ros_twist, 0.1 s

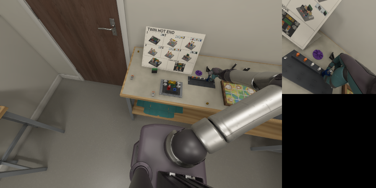R 611 -291 41, 5 0 -100, 100 -4 5, 8, tips 15 30 124, 16 61 125, 7 44 67, -10 40 60, -21 41 54. Base. Camera 6 161 791, 46 7 -88, 14 -99 0

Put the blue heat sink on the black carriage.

twist: {linear: {x: -0.001, y: 0.000, z: 0.039}, angular: {x: 0.00, y: 0.00, z: 0.00}}
gripper: {position: 0.000}
thumb: {thumb_x: 0.000, thumb_y: 0.000, thumb_z: 0.000}
index: {index_x: 0.000, index_y: 0.000, index_z: 0.000}
middle: {middle_x: 0.000, middle_y: 0.000, middle_z: 0.000}
ring: {ring_x: 0.000, ring_y: 0.000, ring_z: 0.000}
little: {little_x: 0.000, little_y: 0.000, little_z: 0.000}
cmd_vel: {linear: {x: 0.000, y: 0.000}, angular: {z: 0.00}}
